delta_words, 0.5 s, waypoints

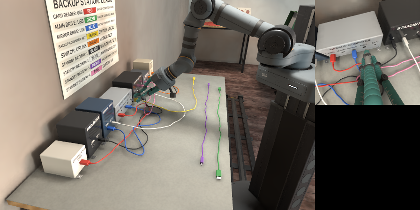R -88 484 1038, -73 67 17, -12 -38 92, 18. Base. Camera 552, 1 45 89, 100 -1 0

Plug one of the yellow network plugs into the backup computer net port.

R left 17 down 17 near 3 ccw 1 close 17 B500500500
